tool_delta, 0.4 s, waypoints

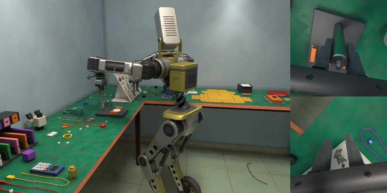R -85 424 1779, 0 100 0, -67 0 -74, 26. L -326 396 1532, 0 100 0, 16 0 99, 24. Base. Camera 540, 0 26 97, 100 1 0

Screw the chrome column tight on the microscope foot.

R500500500 L498501499500500609494 B500500500
